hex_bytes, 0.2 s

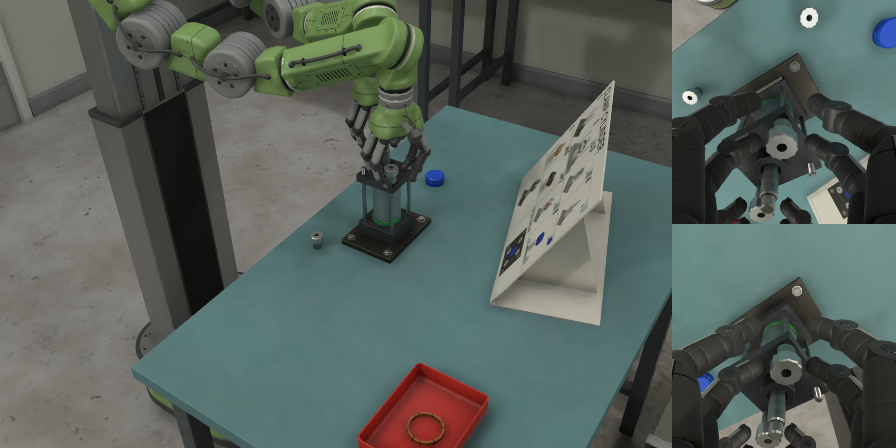R 72 746 1121, 0 100 0, -93 0 -37, 33, tips 19 -25 147, 18 25 147, -18 25 146, -18 -26 146. L 46 745 1243, 1 100 0, 93 -1 36, 34, tips 18 25 147, 18 -25 147, -18 -26 147, -18 25 147. Base. Camera 935, -3 61 79, 100 5 0

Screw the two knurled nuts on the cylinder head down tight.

7EF7A68008027ED2D0CDA8008468088007AF8058007BA8028008458007EA7A38037FB8032C3CEC8007AB8058008448028008488008007B3801800800800
